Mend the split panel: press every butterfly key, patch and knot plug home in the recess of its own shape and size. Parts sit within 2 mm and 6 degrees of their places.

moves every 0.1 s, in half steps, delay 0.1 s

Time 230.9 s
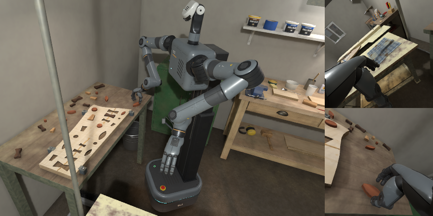C533 R470712595501600500423501564043t517517624i526577625m506577624r487540567e478613651 L526687420500600500531500595096t517513622i529394623m506393625r482393621e591572432

hold
hold
R500510500500500502500
R502520500t500505500i500497500m500498500e504520496
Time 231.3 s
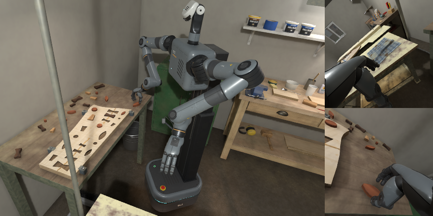C533 R470712595501600500423501564043t517517624i526577625m506577624r487540567e478613651 L526687420501600500531500595096t517513622i529394623m506393625r482393621e591572432

R502526500t500507500i499492500m500492500e504522496
R502524500i499489500m500489500
R500516500t500505500i500495500m500495500
R500508500t500504500i500495500m500495500
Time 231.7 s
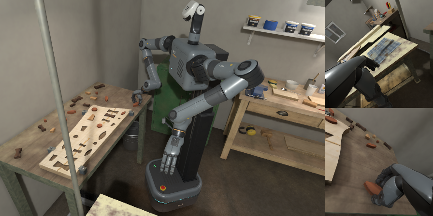C533 R470716595500600500423500564031t517523624i526570625m506570625r487540567e479617650 L526687420500600500531500595096t517513622i529394623m506393625r482393621e591572432

Rt501503499i500499499m500500499
Rt501508498i500496499m500497499r500501498
Rt501513497i500495499m500495498r500500497
Ri500494499
